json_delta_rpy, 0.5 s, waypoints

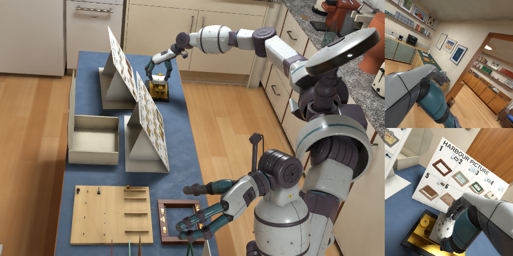R 671 -806 102, 1 1 -100, 99 13 1, 61, tips 20 18 153, 34 96 155, 9 101 154. L 470 636 609, 90 3 -44, -2 -99 -11, 119, tips 21 14 152, 30 -130 154, 6 -130 154. Base. Camera 520 1418 1396, -3 -81 -58, -99 -7 15

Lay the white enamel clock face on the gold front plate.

{"right": {"position": {"x": -0.1, "y": 0.2, "z": -11.0}, "grip": 0.39, "thumb": {"thumb_x": 1.8, "thumb_y": 10.8, "thumb_z": -1.0}, "index": {"index_x": -0.7, "index_y": -6.4, "index_z": -0.7}, "middle": {"middle_x": -0.1, "middle_y": -2.5, "middle_z": -0.4}}, "left": {"position": {"x": -0.2, "y": -0.1, "z": 0.4}}}
